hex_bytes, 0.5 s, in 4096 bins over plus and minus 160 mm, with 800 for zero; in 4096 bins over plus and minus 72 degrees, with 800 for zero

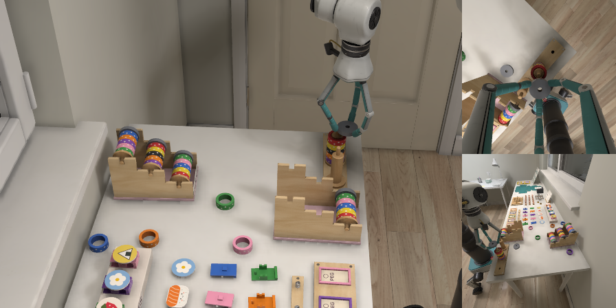R 246 975 1260, 0 100 0, 100 0 8, 39, tips 0 -25 198, 24 14 199, -22 14 199. Base. Camera 1115, -1 64 77, 100 2 0

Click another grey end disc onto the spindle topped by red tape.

8BB777847800800800DBC800800800800800800800800800800800800
